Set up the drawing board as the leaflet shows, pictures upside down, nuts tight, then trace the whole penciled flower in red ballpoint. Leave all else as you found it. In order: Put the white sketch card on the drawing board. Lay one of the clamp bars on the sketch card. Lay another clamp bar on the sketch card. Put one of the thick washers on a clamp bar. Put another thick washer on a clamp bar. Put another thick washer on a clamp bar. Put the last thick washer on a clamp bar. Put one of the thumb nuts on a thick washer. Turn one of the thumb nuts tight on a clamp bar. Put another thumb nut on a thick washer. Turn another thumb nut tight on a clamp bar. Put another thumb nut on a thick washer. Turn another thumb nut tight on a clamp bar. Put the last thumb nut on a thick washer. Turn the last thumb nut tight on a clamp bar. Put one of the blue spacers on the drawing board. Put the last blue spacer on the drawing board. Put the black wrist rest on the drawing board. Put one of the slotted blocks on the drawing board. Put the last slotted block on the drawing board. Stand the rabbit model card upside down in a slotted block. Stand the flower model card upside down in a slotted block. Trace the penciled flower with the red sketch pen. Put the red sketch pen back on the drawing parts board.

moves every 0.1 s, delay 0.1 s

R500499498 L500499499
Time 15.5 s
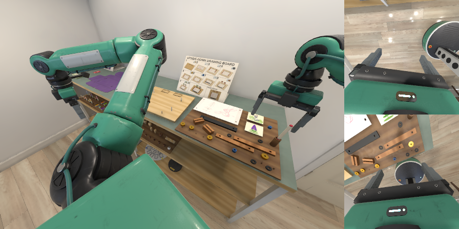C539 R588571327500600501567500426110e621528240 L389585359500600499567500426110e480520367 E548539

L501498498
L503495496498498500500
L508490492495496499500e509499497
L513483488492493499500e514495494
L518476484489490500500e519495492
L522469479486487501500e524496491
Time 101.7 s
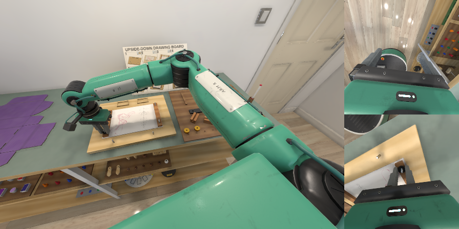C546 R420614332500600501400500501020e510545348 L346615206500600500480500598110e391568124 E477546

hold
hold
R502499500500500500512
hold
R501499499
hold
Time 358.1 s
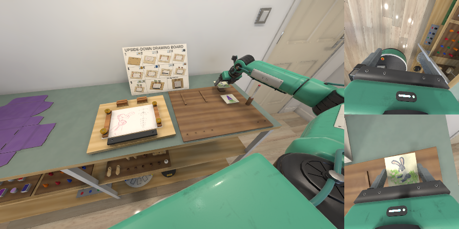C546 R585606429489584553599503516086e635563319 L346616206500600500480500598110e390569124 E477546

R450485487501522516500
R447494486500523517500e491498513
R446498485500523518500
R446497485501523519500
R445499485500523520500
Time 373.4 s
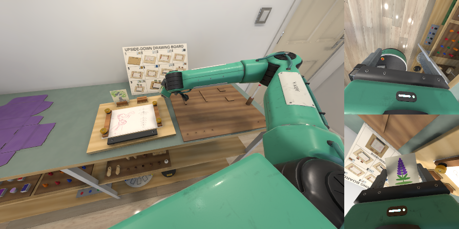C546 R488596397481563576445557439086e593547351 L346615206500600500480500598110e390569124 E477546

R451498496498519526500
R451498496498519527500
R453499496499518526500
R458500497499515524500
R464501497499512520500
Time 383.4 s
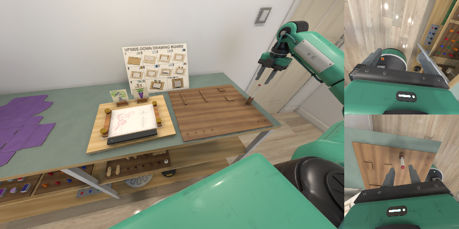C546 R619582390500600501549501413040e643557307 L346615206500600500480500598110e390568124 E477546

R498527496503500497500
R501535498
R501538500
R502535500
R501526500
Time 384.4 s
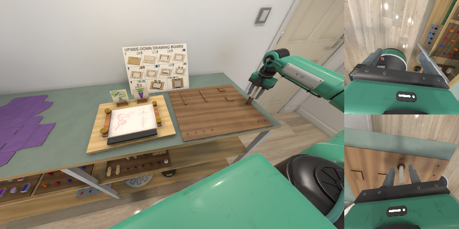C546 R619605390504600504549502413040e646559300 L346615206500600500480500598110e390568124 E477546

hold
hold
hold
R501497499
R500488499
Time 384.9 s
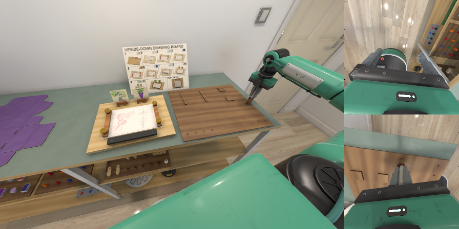C546 R619605390504600504549501413011e646559301 L346615206500600500480500598110e390568124 E477546

R500476499
R500462499
R498451499
R490446497500498500500
R480450493499496500500
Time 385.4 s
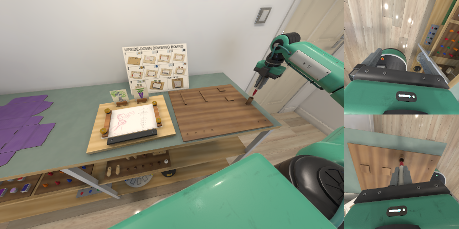C546 R618587390503600504549502413011e645559303 L346615206500600500480500598110e390568124 E477546

R464465488499494500500
R452483485499492500500
R445497483499490500500
R444504482499490500500
R444507482499490501500e492496512
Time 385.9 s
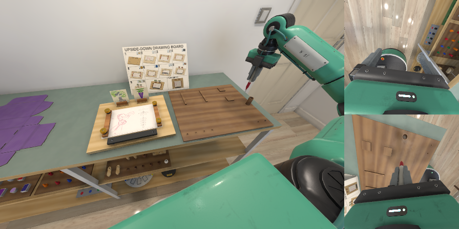C546 R596576383504600503561500420011e641557310 L346615206500600500480500598110e390568124 E477546

R444507482499490501500e490495514
R444507483499490501500e488495518
R444508483499490501500
R444508482499490501500
R445508482499490501500
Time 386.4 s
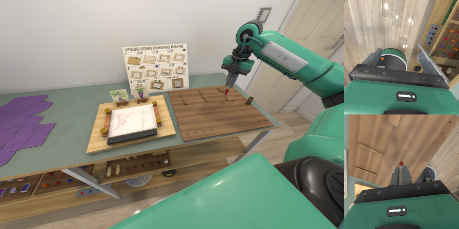C546 R569579375503600503573500432011e635555319 L346615206500600500480500598110e390568124 E477546

R445507482499490501500
R445507483500490501500e473494528
R444506483500490501500e470493529
R444506482499490501500e466494530
R445507482499491501500
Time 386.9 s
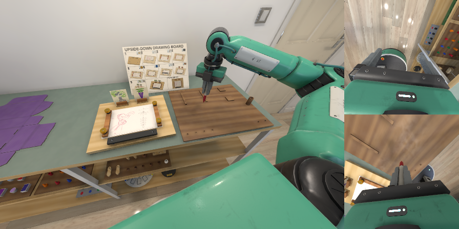C546 R537583366502600502585500448011e622552333 L346615206500600500480500598110e390568124 E477546

R445507483500491501500
R445507483500490501500
R445507483499490501500
R446507483499490501500e451495523
R446506483500490501500
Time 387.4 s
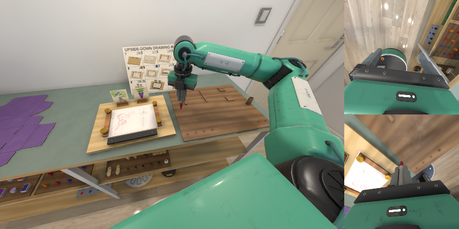C546 R507588357501600501593499464011e599551349 L346615206500600500480500598110e390568124 E477546

R446506483500490501500
R445506483500490501500
R447507483500491501500
R450508483500491501500
R455511485500492501500
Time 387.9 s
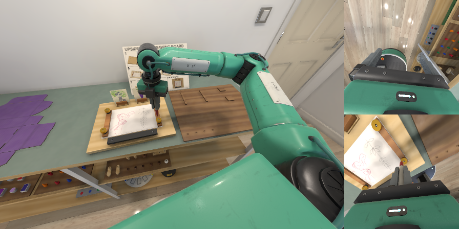C546 R478591348501600501598500481011e571550358 L346615206500600500480500598110e390568124 E477546

R462514488500493501500
R474516492500495501500
R486516495500497501500
R496510498
R500503499
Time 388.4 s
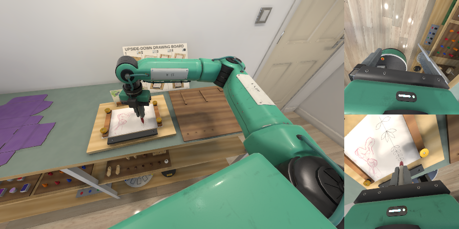C546 R463598344500600501600500490011e554554359 L346615206501600500480500598110e391568124 E477546

hold
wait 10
R502499500
hold
R502499500
hold
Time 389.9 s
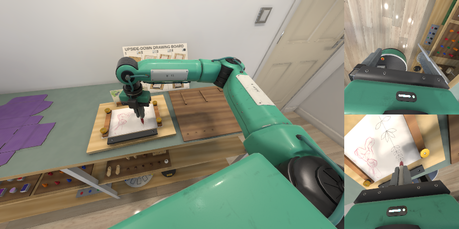C546 R463599344500600501600500490011e553554359 L346615206500600500480500598110e391568124 E477546

hold
R501501498
R501502497
R500503498
R501502499
hold
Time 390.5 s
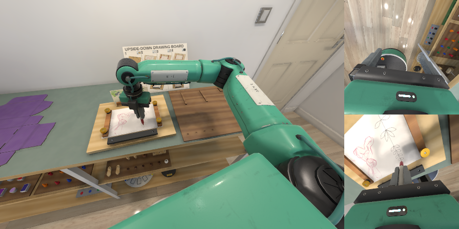C546 R463600343500600501600500490011e553555359 L346615206500600500480500598110e391568124 E477546

hold
hold
R501500500
R501501500
hold
R501500499
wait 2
R501501499
hold
R500501498
R499501497
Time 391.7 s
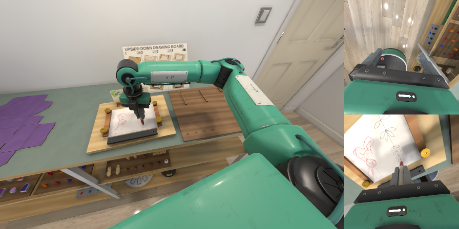C546 R463601343500600501600500490011e553555360 L346615206500600500480500598110e390568124 E477546

R499501495
R499501494e498498500
R501501494
R502501495
R504501496
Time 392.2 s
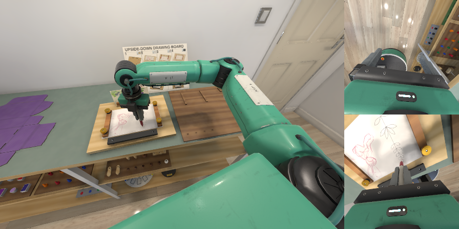C546 R462601341500600501600500490011e552554359 L346615206500600500480500598110e391568124 E477546

R506501496
hold
R504501499
R503501500
R503501502
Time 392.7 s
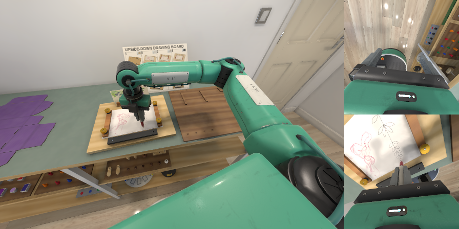C546 R463601340499600501600501490011e553555360 L346615206500600500480500598110e390568124 E477546

R503501503
R504501504
R503501504
R501501504
R499501505
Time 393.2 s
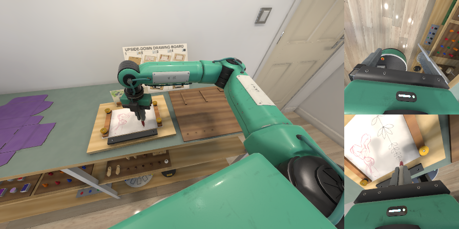C546 R464601341499600500600501490011e554555360 L346615206500600500480500598110e390568124 E477546

R497501506
R497501506
R499501506
R500501506
R500501506
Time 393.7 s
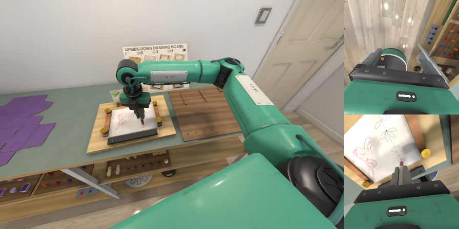C546 R462601344500600500600500490011e553555360 L346615206500600500480500598110e390568124 E477546

R501501504
hold
R503501501
R504501501
R506501501
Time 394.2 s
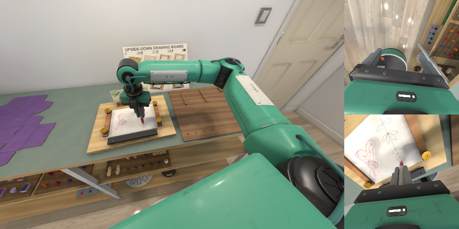C546 R462601346499600500600501490011e554555360 L346615206500600500480500598110e391568124 E477546

R507501501
hold
hold
hold
R503501499
R504501499
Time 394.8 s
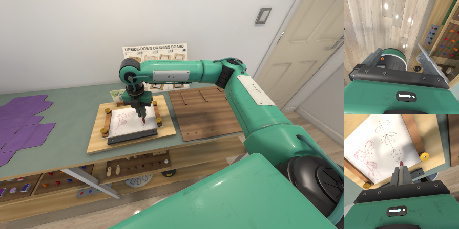C546 R464601346499600501600501490011e555555360 L346615206500600500480500598110e391568124 E477546

R505501498
R505501498
R504501496
R503501496
R502501496
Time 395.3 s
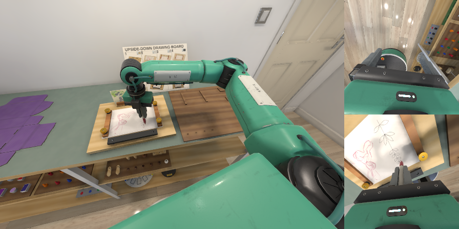C546 R465601345499600501599501490011e556555360 L346615206500600500480500598110e391568124 E477546

R501501497
R499501497
R497501498
R497501498
R497501500
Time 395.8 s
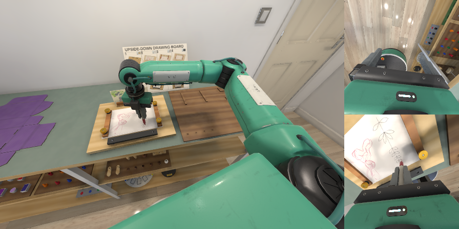C546 R464601344500600501600500490011e555555360 L346615206500600500480500598110e390568124 E477546

R497501502
R497501504
R497501504
R498501502
R496501500
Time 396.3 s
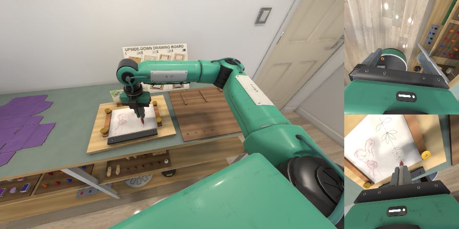C546 R462601345500600500600500490011e553555360 L346615206500600500480500598110e390568124 E477546

R495501499
R495501498
R497501498
R499501497
R500501496
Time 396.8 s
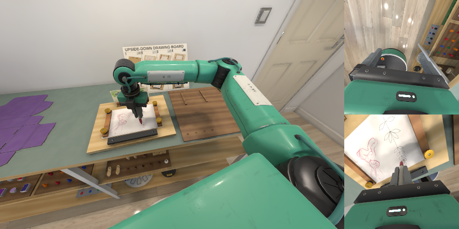C546 R460601345500600501600500490011e551555359 L346615206500600500480500598110e390568124 E477546

R501501495
R502501495
R505501497
R507501499
R507501500
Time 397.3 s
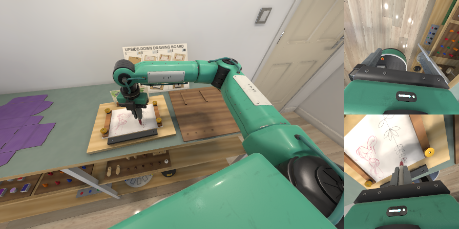C546 R460601343499600501600501490011e551555359 L346615206501600500480500598110e391568124 E477546

R505501501
R504501503
R504501505
R503501505
R503501504
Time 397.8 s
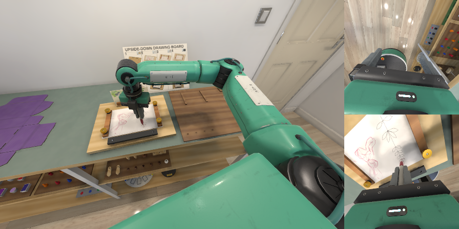C546 R462601345499600500600501490011e553555360 L346615206500600500480500598110e391568124 E477546

R502501505
R501501507
R500502508
R499502508
R500501506
